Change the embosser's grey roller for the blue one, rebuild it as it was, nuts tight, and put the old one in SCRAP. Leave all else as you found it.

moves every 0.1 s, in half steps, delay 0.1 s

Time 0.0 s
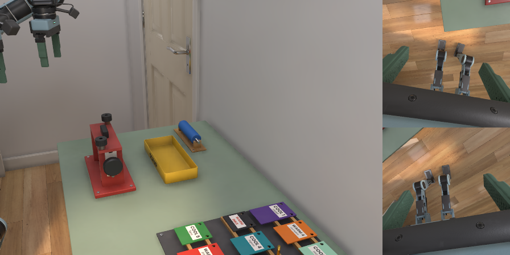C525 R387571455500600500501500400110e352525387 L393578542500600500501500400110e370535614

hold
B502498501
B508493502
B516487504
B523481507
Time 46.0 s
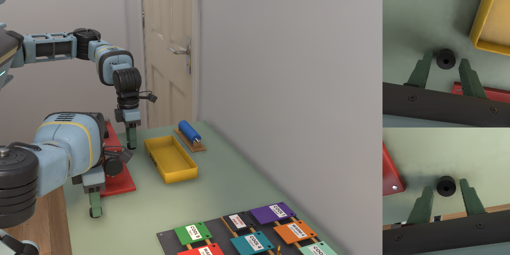C525 R443642443500600500536500407042e432578366 L452643532500600501534501406042e408575593

R501398502 L498408497
R501390502e500440500 L494402492e498452501
R500392517e506440515 L486406478e505452494
R500402537500500500488e516446538 L478414464e511454484
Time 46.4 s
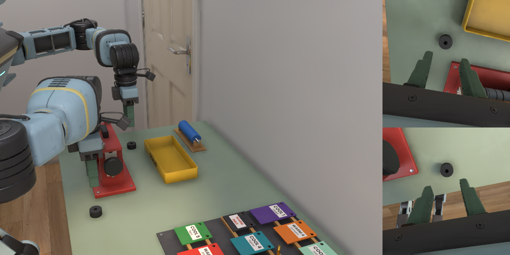C525 R443620443500600500536500407042e432567366 L451623531501600501535500406042e407567594

R500426567e529460566 L469430448
R501456592e536468588 L464448437500500500488
R500484594 L460468435
R501496582 L463480440
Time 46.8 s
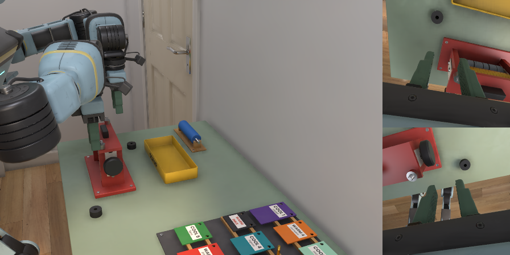C525 R443606459500600500537500407030e438558379 L444609520501600501534501406032e410558590

R500502560 L471490451
R499502538 L481496467
R500502520 L490498483
hold
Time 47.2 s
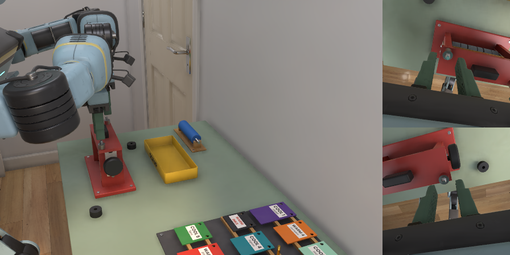C525 R443606470500600499536499407030e441557392 L439607511501600501535501406030e415556584

hold
hold
R500520500 L502520499
R501540502 L502538499
R503544500 L503544500
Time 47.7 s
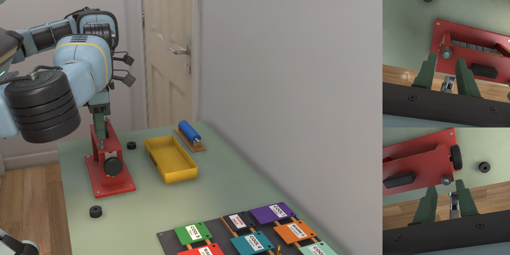C525 R443608470500600500537500407030e442558393 L439608510501600501535501406030e415556583

R503534500500500500483 L501534502500498500483
R500520500 L500520500
L500506500500500500500
L500500500
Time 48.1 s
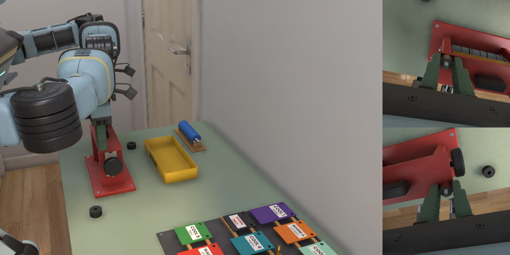C525 R443615470500600500536500407018e442562393 L439616510500600501535501406017e416560583

R500498500 L500498500
R500484500 L500482500500500500496
R500466500 L500462500e497474500
R502450496 L498442504
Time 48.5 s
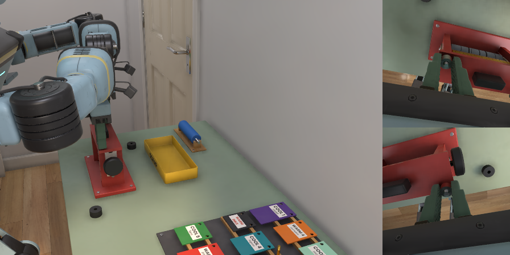C525 R443613471500600500537500407017e442562393 L439613510500600501535501406017e416560583

R506448488 L494436512
R514476472e492484476 L488464531
R524512455e490504453 L483508550
R534544435e486526438 L476550568
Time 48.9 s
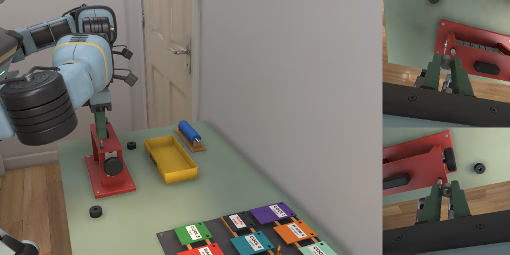C525 R446607465500600500537500407017e440558388 L436605517501600501535500406017e411555589

R537564425e482536429 L471576579
R536578428e481542437 L470586584
R529592441 L469590583
R519602461 L474596572
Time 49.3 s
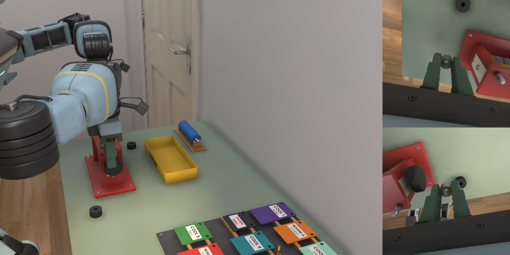C525 R453620452500600500536500407017e437564377 L431620532500600501535500406017e401563600

R509602478 L480598557
R504590489 L488592534
R500572497 L496580511e497526500
R500550500 L500558500
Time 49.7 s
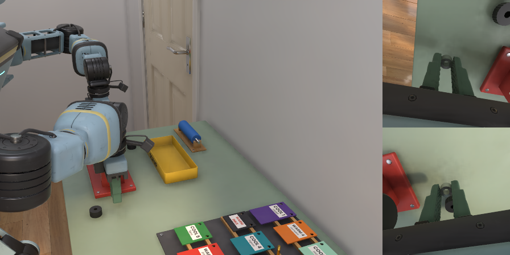C525 R455642447500600500537500407017e436577373 L427642542500600501535501406017e390574607

R500532500 L502536499
R501514502 L500518500
R498504501
hold
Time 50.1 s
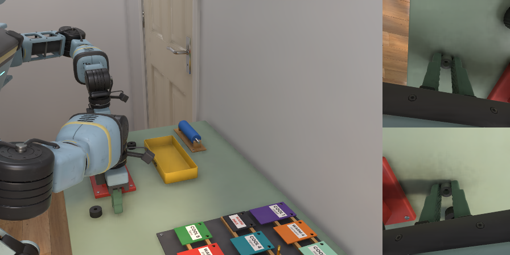C525 R455646447500600500536500407017e435579373 L427647542500600501535501406017e390576607

hold
R500502500500500500513 L500502500500500500513
hold
hold
hold
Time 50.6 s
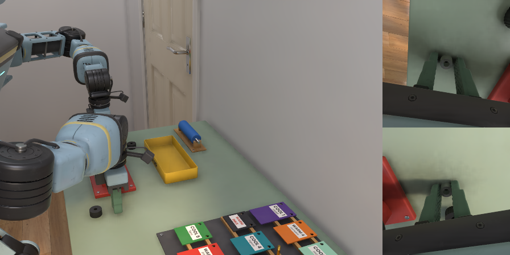C525 R455646447500600500536500407017e435579373 L427647542500600501535501406030e390576607

hold
hold
R500496500 L500496500
R500480500 L500482500
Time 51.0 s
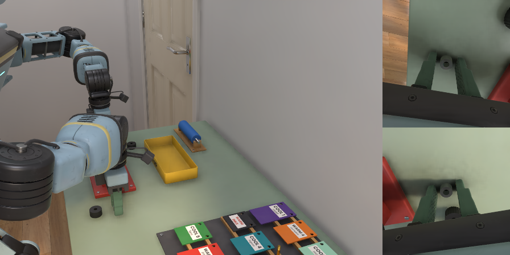C525 R455647447500600500536500407030e435580373 L427647542500600501535501406030e390576607

R502460499 L500462500
R504432495e500458493 L500434500
R506408488 L500412500
R509392481 L502398496
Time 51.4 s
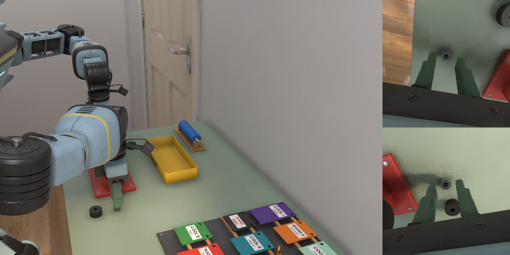C525 R455636447501600500536500407030e435572371 L427637542500600501535500406030e389571608

R509392476 L503394488
R509402478 L507396470e529450481
R509418481e494480492 L513402450501500502532e547446465
R506444488e494470495 L518422427e566454448
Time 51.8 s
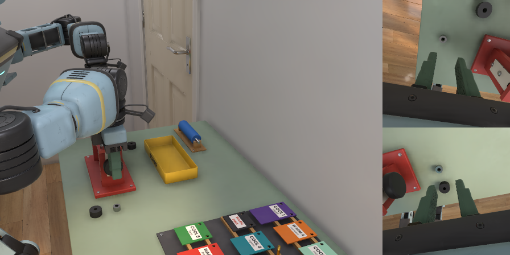C525 R457616442501600500536500407030e433564368 L428617539501600501535500406030e391563606

R504466492e495468496 L525444409e578460434
R503484498 L527470398e582468422
L527488393
L529498391
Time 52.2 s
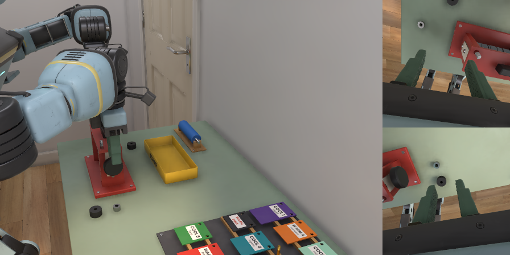C525 R458607441500600500537500407030e432560367 L433604521500600501535501406062e407554592

R500500500 L529504394
L525506407497500500500
L520504426e534494432
L515502449
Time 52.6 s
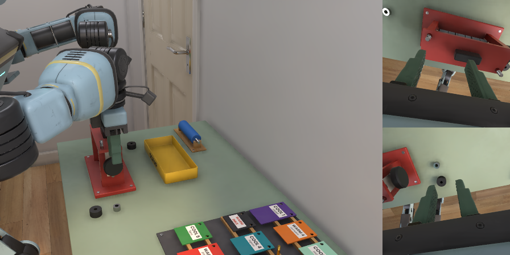C525 R458607441500600500537500407030e432560368 L439604498500600501535501406062e421553573

L509502468
L504504485
hold
hold
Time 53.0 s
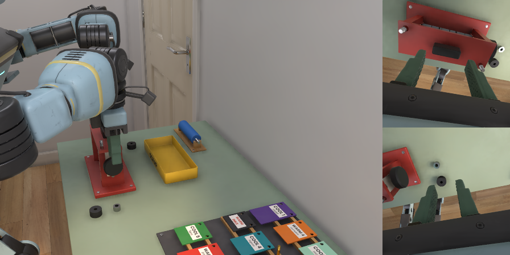C525 R458607441500600500537500407030e432560368 L441605491500600501535501406062e425552565

hold
L501512502
L501528502
L501540502
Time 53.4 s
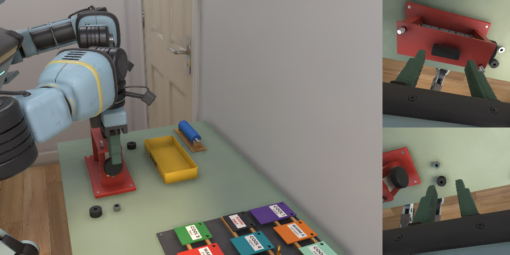C525 R458607441500600500537500407030e432560368 L441608491500600501535501406062e425554565

L501544502
L501536502
L500524500500500500479
L500512500
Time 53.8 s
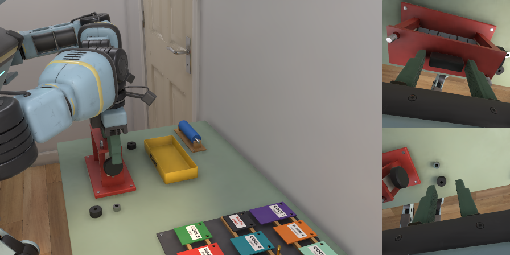C525 R458607441500600500537500407030e432560368 L441615491500600501535501406061e425558566

hold
L500500500
L500498500
L500484500
L500464500
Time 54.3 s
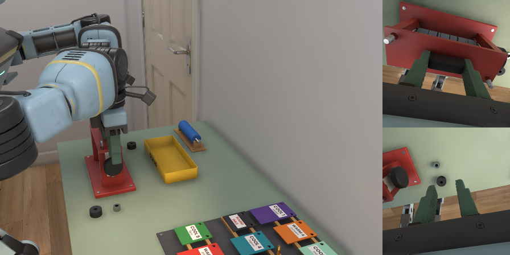C525 R458607441500600500537500407030e432560368 L441616491500600501535501406049e426558566

Re500498500 L501440502500498500500e493462500
L502426509500494500500
L509430528500478500500
L515452554500460500500
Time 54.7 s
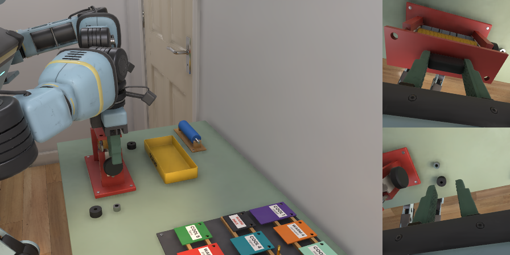C525 R458607441500600500537500407030e432559368 L441605492500600501537501407050e424552566

L525484581500440500500
L528514599500428500500
L531528606500422500500e456514572
L531532606500420500500e453510567
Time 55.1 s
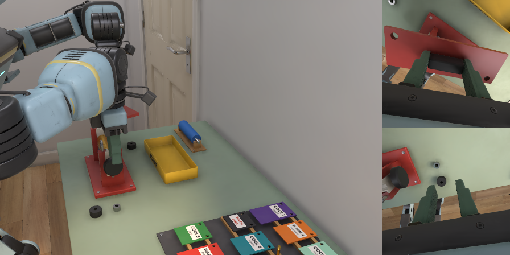C525 R458607441500600500537500407030e432559368 L446600507500600500571500430049e417551578

L533530608502420499500
L531532609502420499500
L530540605500422500500
L527552597500428500500
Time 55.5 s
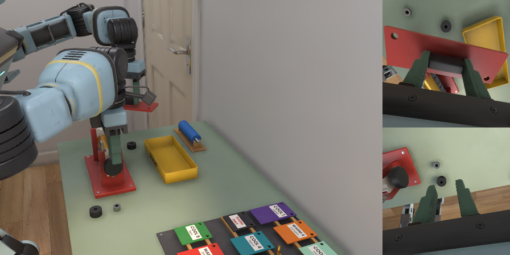C525 R458607441500600500537500407030e432559368 L453607530500600501598500482049e407554592

L524570582502440499500
L518586564502452499500e479536523
L513598540500468500500e491538512
L508600521500484500500e501536502
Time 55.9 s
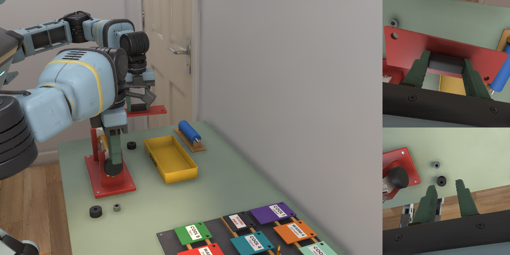C525 R458607441500600500537500407030e432560368 L458622548500600501596500528049e401562599

L503586508
L500568500
L500546497500500500500
L499528498
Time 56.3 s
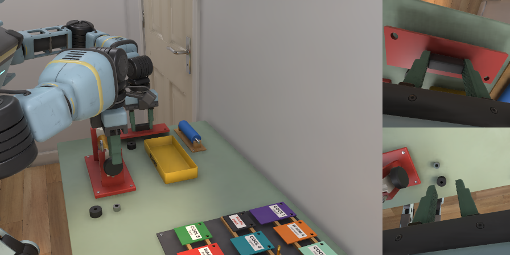C525 R458607441500600500537500407030e432559368 L459642551500600501594500535049e402570599

L499514498
hold
hold
L500500500500500500513
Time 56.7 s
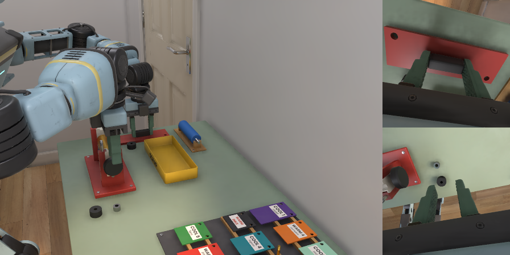C525 R458607441500600500537500407030e432559368 L459645551500600501594500535049e402571599

hold
hold
hold
R498498504500500500497 L500492500
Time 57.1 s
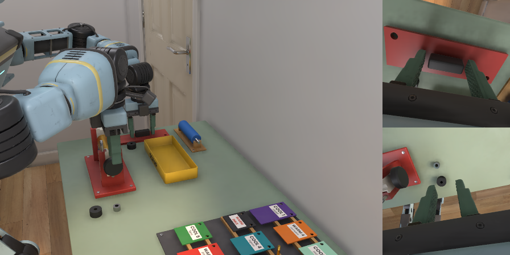C525 R458607441500600500537500407030e432559368 L459645551500600501594500535062e402571599

R495498514500500500497 L500474500
R492498526 L499446498500502500500
R491496534 L496420495500506500500e494462505
R488496541 L490404483500518500500e497452500
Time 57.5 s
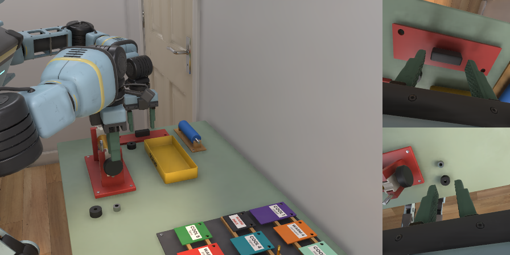C525 R456607444500600500537500407027e434559370 L458637551500600501594500534062e401569599

R484494549 L478400464500538500500
R482494556 L468408444500560500466
R480496560 L457428425501578502500
R482494560 L451444414501590502500
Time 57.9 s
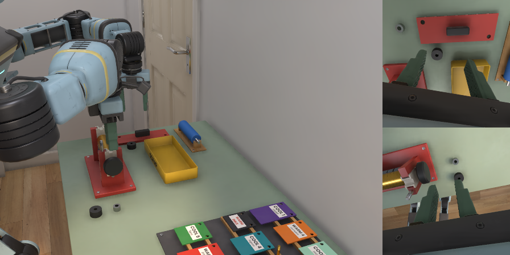C525 R453606455500600500537500407027e437558378 L453617542500600501600500501053e401560599

R482494560 L447458405500600500500e531476467
R483498555 L444468404498602501500e534478462
R486502545 L446472408500598503500e540480453
R489508533 L454478417501588502500e538484454
